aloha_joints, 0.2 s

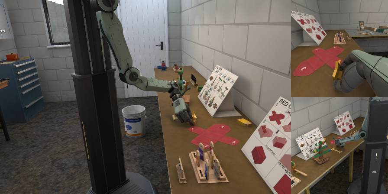R joints -79 9 63 -48 -89 162, 352 368 22, 52 26 -81, 45 -89 0, 16, tips 19 31 149, 21 81 150, 8 52 89, -13 48 80. Torso joints 795. Base. Camera 1063 -640 601, -71 63 -32, 68 73 -6
[-1.371, 0.165, 1.102, -0.831, -1.551, 2.834, 0.14, 0.019, 0.031, 0.149, 0.021, 0.081, 0.150, 0.008, 0.052, 0.089, -0.013, 0.048, 0.080, 0.795, 0.000, 0.000, 0.000]

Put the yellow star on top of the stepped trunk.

[-1.371, 0.165, 1.103, -0.831, -1.551, 2.834, 0.09, 0.019, 0.035, 0.149, 0.021, 0.075, 0.150, 0.007, 0.052, 0.090, -0.013, 0.048, 0.079, 0.795, 0.000, 0.000, 0.000]
